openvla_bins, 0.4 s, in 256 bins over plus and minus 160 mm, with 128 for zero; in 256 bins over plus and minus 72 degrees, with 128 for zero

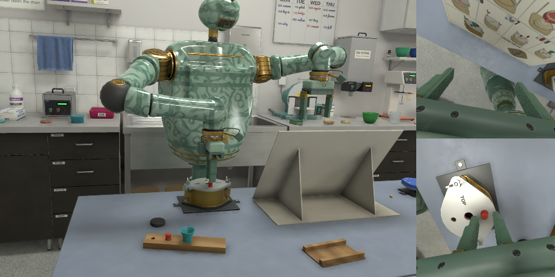R 9 121 1068, -4 98 20, 24 20 -95, 26. L 385 -86 1208, -4 98 21, -87 6 -48, 110. Base. Camera 443, 4 -98 -20

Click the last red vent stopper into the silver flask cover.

105 116 71 127 153 133 60 128 128 128 128 128 128 255 128 128 128
